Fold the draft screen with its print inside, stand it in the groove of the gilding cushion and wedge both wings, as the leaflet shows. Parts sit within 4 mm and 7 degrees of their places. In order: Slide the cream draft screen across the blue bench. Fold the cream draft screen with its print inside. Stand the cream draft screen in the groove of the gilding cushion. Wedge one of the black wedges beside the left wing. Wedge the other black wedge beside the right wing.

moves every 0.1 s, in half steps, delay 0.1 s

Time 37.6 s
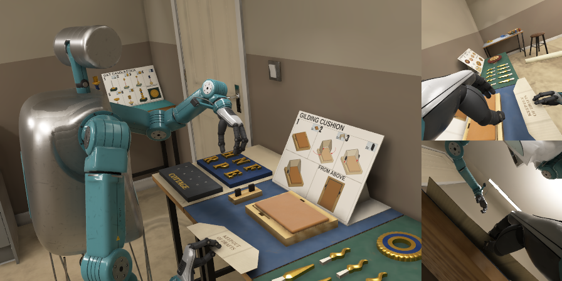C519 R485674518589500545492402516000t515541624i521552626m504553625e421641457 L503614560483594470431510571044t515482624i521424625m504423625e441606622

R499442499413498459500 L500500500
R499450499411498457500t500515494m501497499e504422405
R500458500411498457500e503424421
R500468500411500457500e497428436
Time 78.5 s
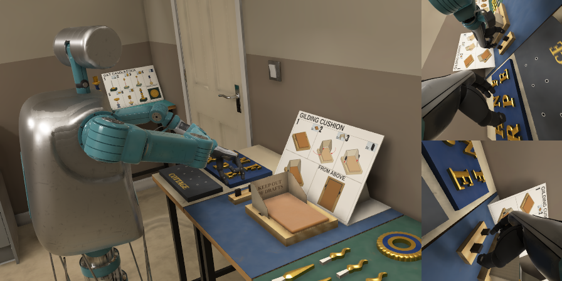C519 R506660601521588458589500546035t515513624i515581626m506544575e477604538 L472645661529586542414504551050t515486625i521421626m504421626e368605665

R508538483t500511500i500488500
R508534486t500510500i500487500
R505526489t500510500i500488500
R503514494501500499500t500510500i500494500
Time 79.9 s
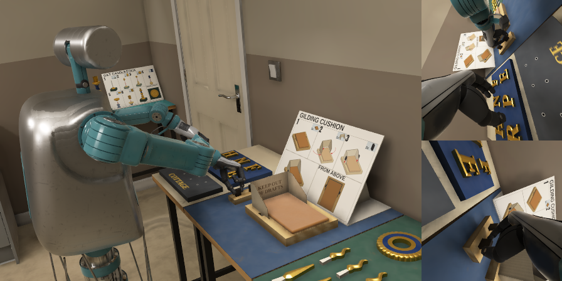C519 R508669598522588459589500546008t515529624i516560625m506544568e478609535 L472645661529586542414504551050t515486625i521421626m504421626e368605665

hold
R500496500m500500497
R500476500
R500456497499500501500m500500497
R495454482499494510500
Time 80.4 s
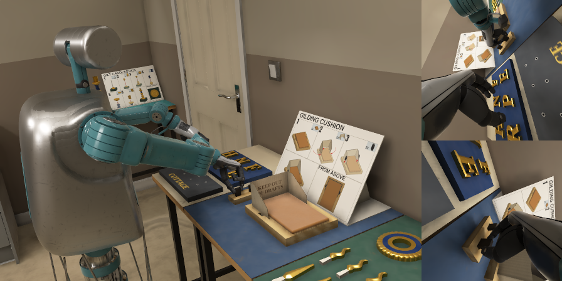C519 R508667598522588459589500546008t515529624i516560625m507544565e478608535 L472645661529586542414504551050t515486625i521421626m504421626e368605665

R489464462496484521500e548484449
R487470438494474533500
R481472421493466540500
R478474410497456538500 L500502500
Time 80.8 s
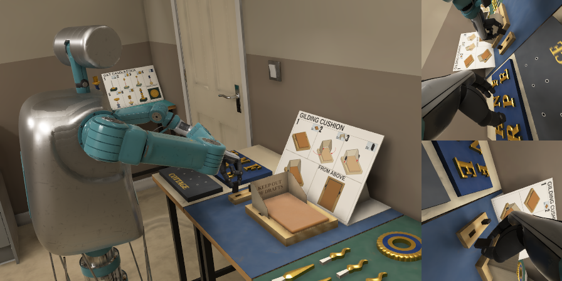C519 R506658590514590458583512555008t515529624i516560625m507544563e488605524 L472645661529586542414504551050t515486625i521421626m504421626e368605665

R478472407505448532500
R482474414511446524500
R488478423515444517500
R495486432517444508500
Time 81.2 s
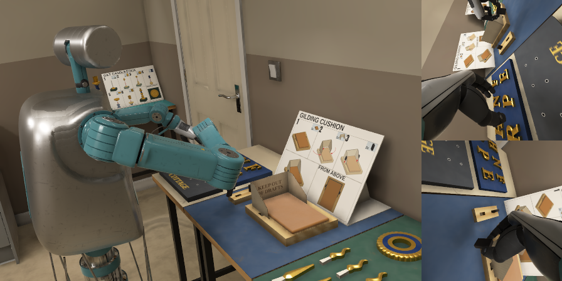C519 R501652572508593464554526580008t515529624i516560625m507544563e498604498 L472645661529586542414504551050t515486625i521421626m504421626e368605665

R500492439520444502500
R506498447524446495500
R509502456526448487500e480482390
R514508461529450481500
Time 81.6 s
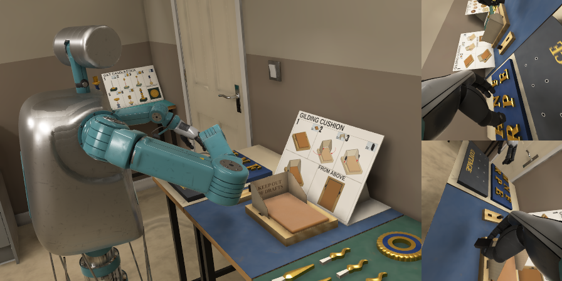C519 R502650560518597484516513598008t515529624i516560625m507544563e497602472 L472645661529586542414504551050t515486625i521421626m504421626e368605665

R520512467529454478500
R523518472532458472500
R528522477534462466500
R532526481533468462500
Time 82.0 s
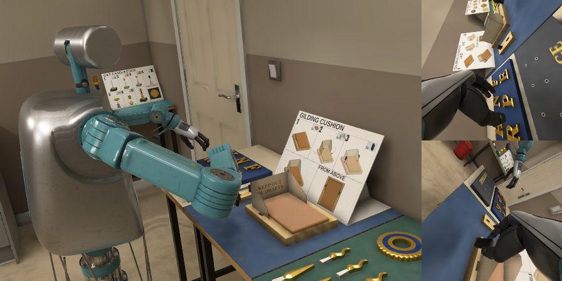C519 R506652554535593514482492598008t515529624i516560625m507544563e491599453 L472645661529586542414504551050t515486625i521421626m504421626e368605665

R535530483531474458500
R536532488530480457500
R535530492526488458500
R530524495520492467500
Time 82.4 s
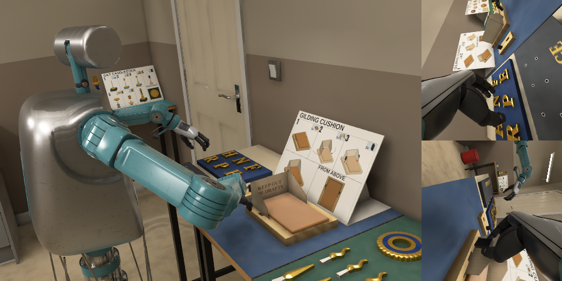C519 R514658551554573542459479589008t515529624i516560625m507544563e485600445 L472645661529586542414504551050t515486625i521421626m504421626e368605665

R518520495513496477500
R510510498507498487500
hold
hold
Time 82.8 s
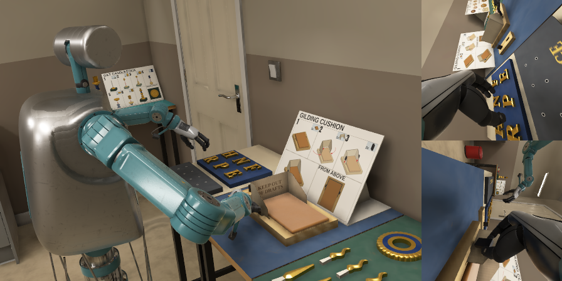C519 R519662551564557552451478584008t515529624i516560625m507544563e481607445 L472645661529586542414504551050t515486625i521421626m504421626e368605665

hold
hold
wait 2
R501502501500502497500
R504504504497504494500
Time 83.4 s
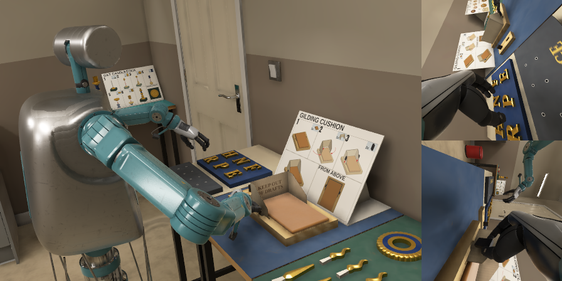C519 R519661551564557552451478584008t515529624i516560625m507544563e481607445 L472645661529586542414504551050t515486625i521421626m504421626e368605665

R506508505496506493500
R506508505496504496500
R504510501496502499500
R504506498496502502500
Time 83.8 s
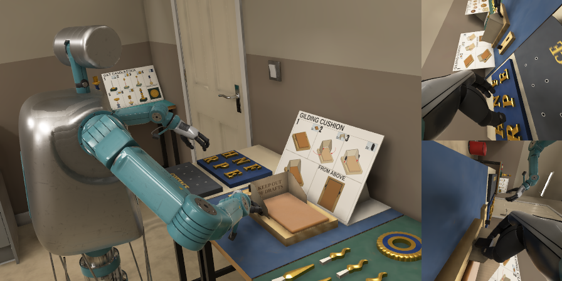C519 R520663552568556548453482586008t515529624i516560625m507544563e479611445 L472645661529586542414504551050t515486625i521421626m504421626e368605665

R504504496493504502500
R503500500487506499500
R502500507479508499500
R502500513472510501500
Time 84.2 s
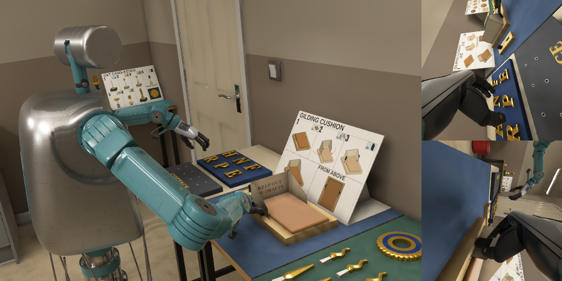C519 R521664551569558543455487589008t515529624i516560625m507544563e479612446 L472645661529586542414504551050t515486625i521421626m504421626e368605665

R503500514469510504500e511516529
R505500513475508509500e519506529
R506504508482502516500
R509506505488500519500
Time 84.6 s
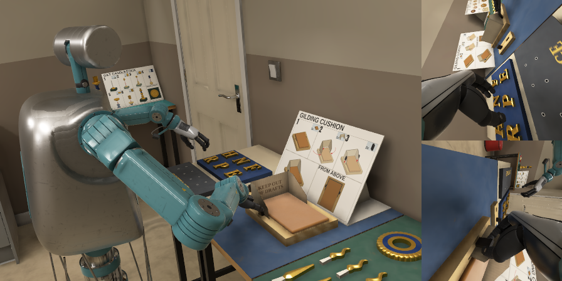C519 R521664553569567526461504592007t515530624i516560625m507544563e481614452 L472645661529586542414504551050t515486625i521421626m504421626e368605665

R507506507491500519500
R506506505493500519500
R506508505495500514500
R507510504496500513500
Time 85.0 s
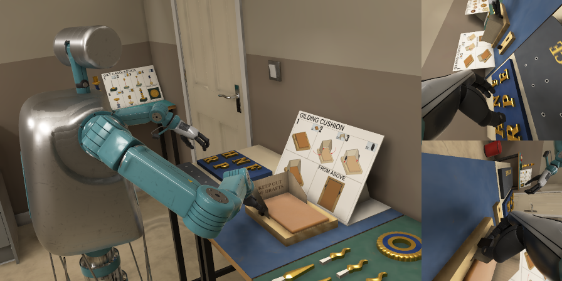C519 R523666554559578521461506592008t515530624i516560625m507544563e487610456 L472645661529586542414504551050t515486625i521421626m504421626e368605665

R507506504492500520500
R500500500500500497500
hold
R499500499
